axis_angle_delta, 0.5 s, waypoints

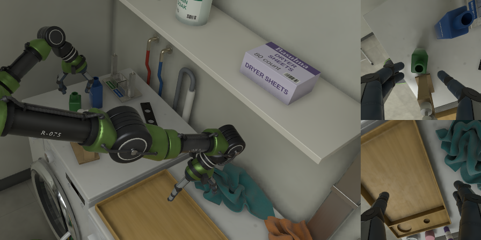R 661 -166 138, 0 0 -100, 100 0 0, 126, tips 0 -75 146, 12 74 147, -12 74 147. L 384 377 172, 0 0 -100, 97 -23 0, 67, tips 0 43 145, 12 -41 146, -12 -41 146. Base. Camera 233 -753 1086, 36 65 -67, 92 -35 15

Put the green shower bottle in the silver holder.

right position: 0.0 0.0 0.0; rotation: 0.27 -0.96 -0.01 0.1
left position: -0.3 0.2 -4.9; rotation: 0.09 0.16 0.98 0.4; gripper: 5.7; thumb: 0.0 -0.8 0.0; index: 0.0 0.6 0.0; middle: 0.0 0.6 0.0
base: 0.0 0.0 0.0
